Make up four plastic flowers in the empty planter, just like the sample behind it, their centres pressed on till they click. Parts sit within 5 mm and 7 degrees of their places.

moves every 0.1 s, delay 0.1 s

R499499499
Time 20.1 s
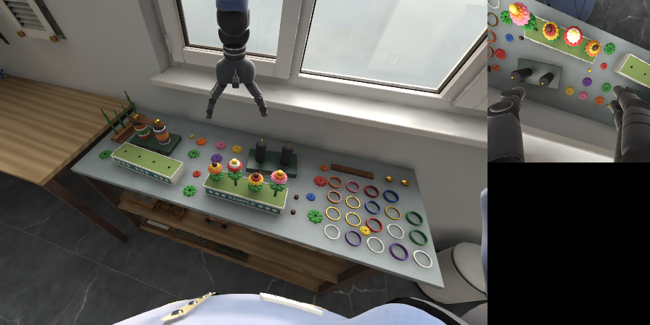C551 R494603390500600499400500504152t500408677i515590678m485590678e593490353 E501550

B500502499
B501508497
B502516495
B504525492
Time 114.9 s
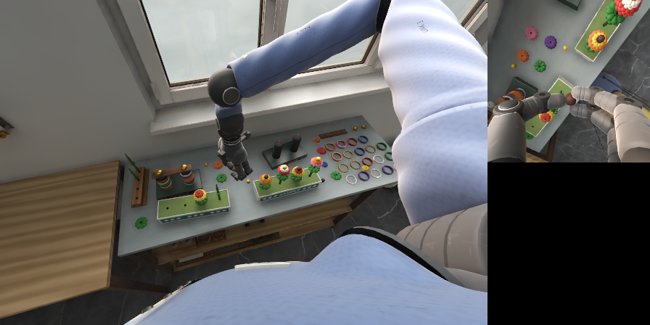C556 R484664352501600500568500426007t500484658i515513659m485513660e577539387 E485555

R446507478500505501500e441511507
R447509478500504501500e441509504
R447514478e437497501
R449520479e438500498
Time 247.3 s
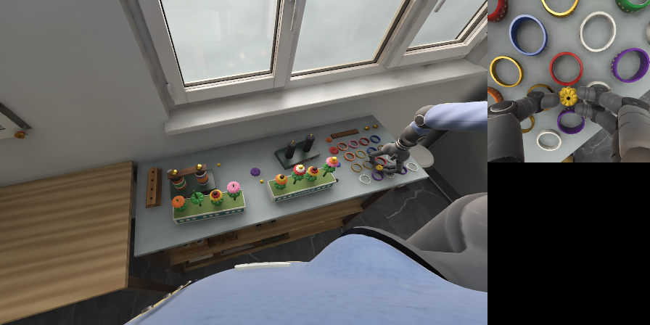C556 R679723393500600500579500438024t500475658i515521660m485521660e676559312 E485555

R500487499
R499491499
R499496499
hold
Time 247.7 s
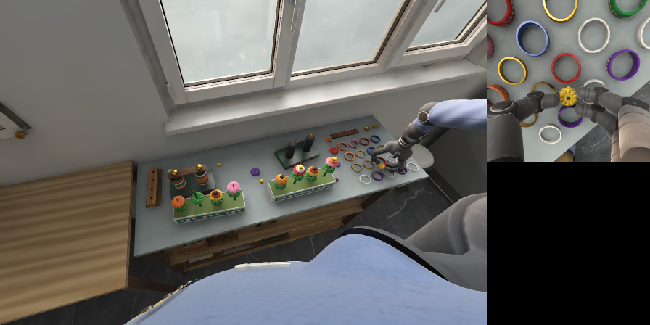C556 R680719393500600500579500438024t500475658i515521660m485521660e677558311 E485555

hold
hold
hold
hold
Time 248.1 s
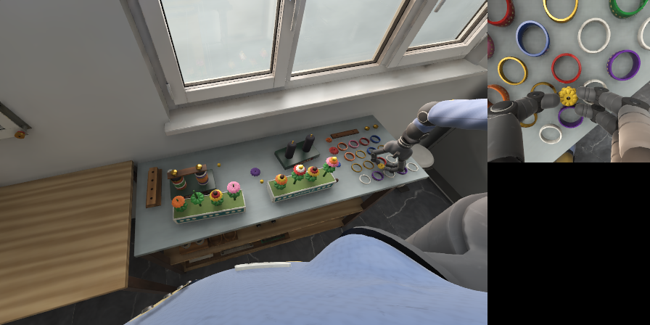C556 R680720393500600500579500438024t500475658i515521660m485521660e677558311 E485555

R499486498
R498472498
R494457497
R488450495
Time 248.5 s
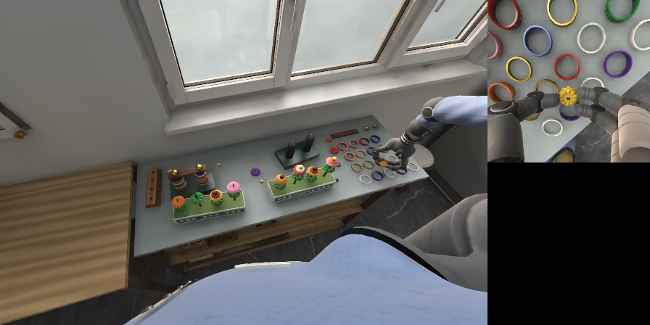C556 R678710392500600500579500438024t500475658i515521660m485521660e679556304 E485555

R480448494
R472450492
R465455491
R460460489
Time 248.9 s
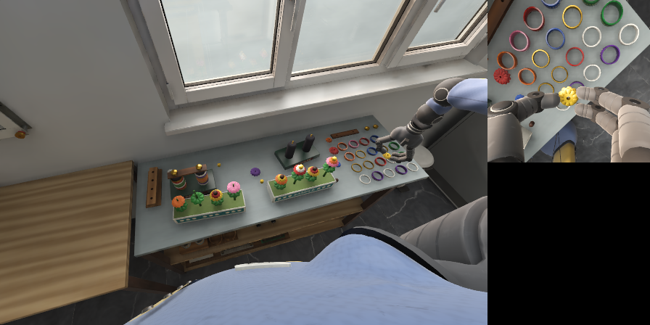C556 R668690390500600501579501438024t500475658i515521660m485521660e684553294 E485555

R455465488
R451469487
R450473486
R448476485
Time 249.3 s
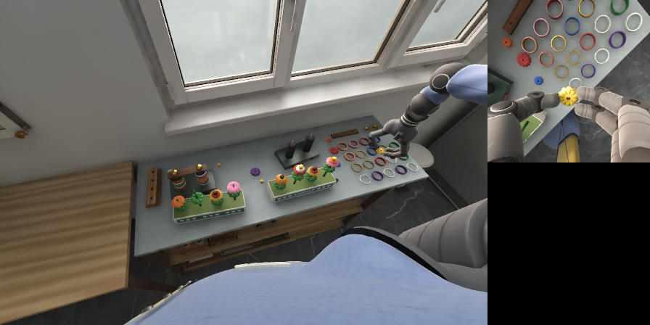C556 R649677386500600501579500438024t500475658i515521660m485521660e685552291 E485555

R447480485499501500500
R445483485499502500500
R444485485499502501500
R444486486499502501500
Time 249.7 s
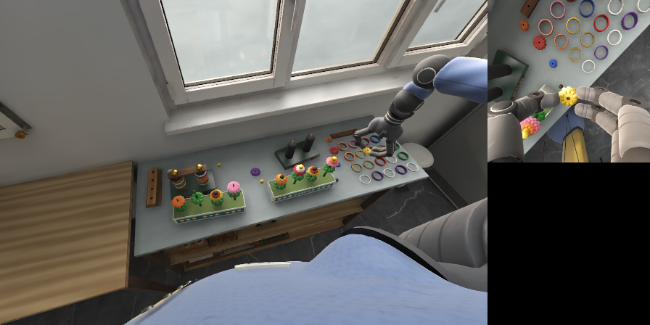C556 R627670380501600501577500437024t500475658i515521660m485521660e684551295 E485555

R445488484499502501500
R444490484499503501500
R444492484
R444493485499502501500
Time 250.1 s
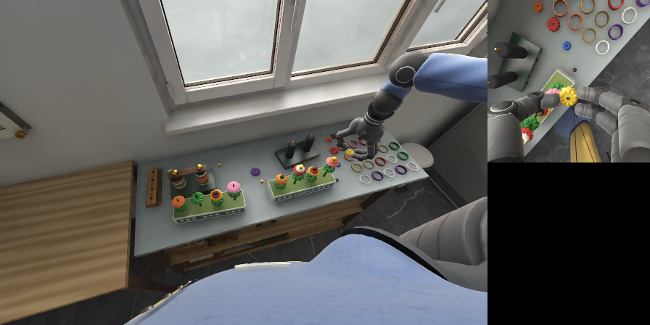C556 R604666375501600500575500434024t500475658i515521660m485521660e680551305 E485555

R444493485500502501500
R444494484500502500500
R445495484
R444496485499501501500
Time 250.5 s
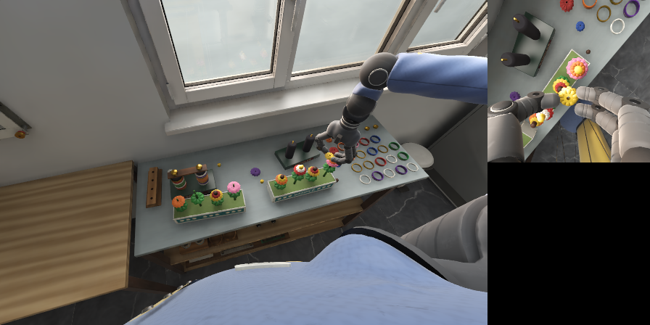C556 R581664369501600501573500432024t500475658i515521660m485521660e672552321 E485555

R444497485499502501500
R444498484
R445498484500501500500
R444498484500501500500
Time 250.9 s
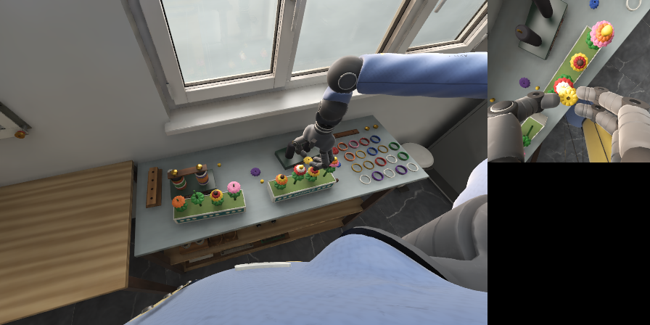C556 R558664363501600500572500430024t500475658i515521660m485521660e658555340 E485555

R444498485499502501500
R444499484
R445499484500501500500
R444499484500501500500
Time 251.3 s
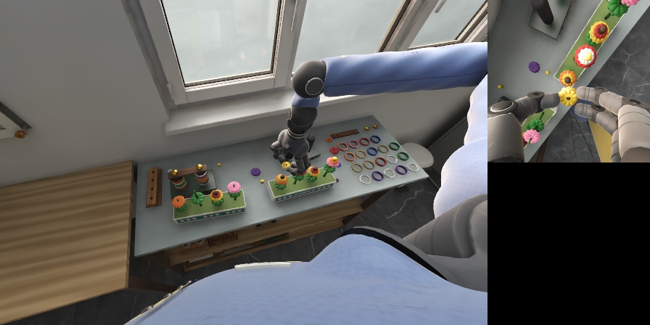C556 R535664358501600500570500429024t500475658i515521660m485521660e639559359 E485555

R444499485500502501500
R444500484e434453541
R445500484500502500500
R440500484500502500500
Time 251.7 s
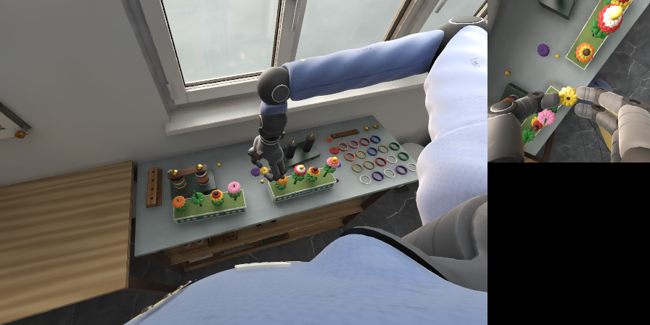C556 R514665352500600500568500427024t500475658i515521660m485521660e613552375 E485555

R437502482500502500500
R442501484500502500500
R446501485499502501500e437489517
R446502485499503501500e437484513
